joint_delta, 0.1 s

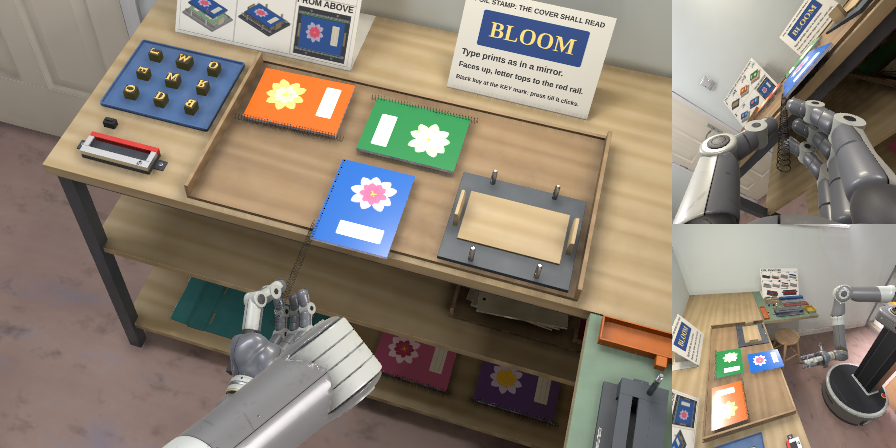R joints 30 90 23 110 11 -118 153, 673 -1 21, 100 1 0, 1 -60 -80, 19, tips 0 -21 175, 30 12 176, 0 21 178, -30 11 176. Torso joints 823. Base. Camera -32 -344 1303, 56 19 -81, 32 -95 -1

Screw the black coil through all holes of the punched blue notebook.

R453479462502554472335510t500494501i500511502m500503500r500512502 B500500500
